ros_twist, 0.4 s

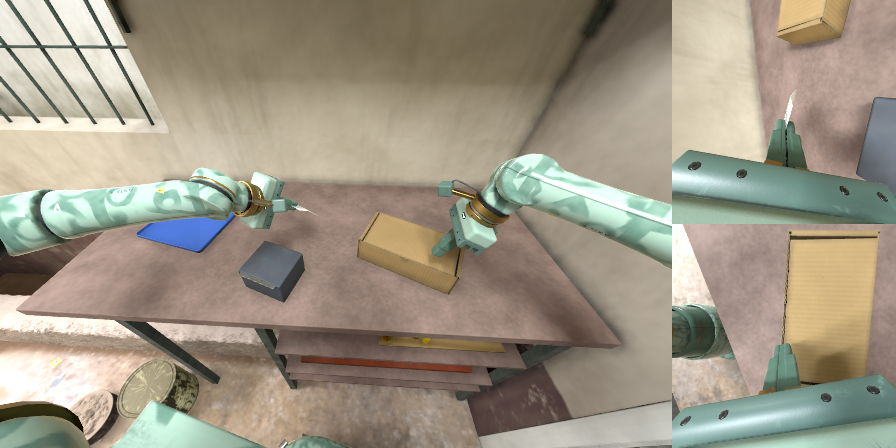R 531 -116 983, -2 35 -94, 100 5 0, 0. L 545 249 1028, 74 -29 -60, -57 21 -80, 0. Base. Head 15 43. Camera 147 21 1378, 70 20 -68, 27 -96 0

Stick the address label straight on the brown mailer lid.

right_twist: {linear: {x: 0.000, y: 0.000, z: 0.000}, angular: {x: 0.00, y: 0.00, z: 0.00}}
right_gripper: {position: 0.000}
left_twist: {linear: {x: 0.001, y: 0.001, z: -0.001}, angular: {x: 0.00, y: 0.00, z: 0.00}}
left_gripper: {position: 0.002}
cmd_vel: {linear: {x: 0.081, y: 0.045}, angular: {z: -0.145}}
head: {pan: 0.00, tilt: 0.00}
